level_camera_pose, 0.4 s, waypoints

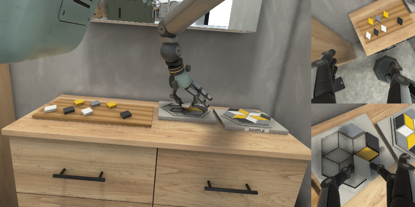R 150 252 864, 40 89 25, 83 -23 -51, 36, tips 0 -30 145, 23 91 138, 0 23 147, -23 91 138. L -485 -18 625, 13 90 41, 86 11 -50, 126, tips 0 76 145, 23 -74 147, 0 -74 147, -23 -74 147. Base. Camera 315, 2 29 96, 100 -7 0
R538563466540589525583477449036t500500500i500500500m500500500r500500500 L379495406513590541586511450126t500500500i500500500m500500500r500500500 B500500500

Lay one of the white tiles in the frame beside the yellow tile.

R537563466540588525583477449020t500505499i500503498m500492498r500497502
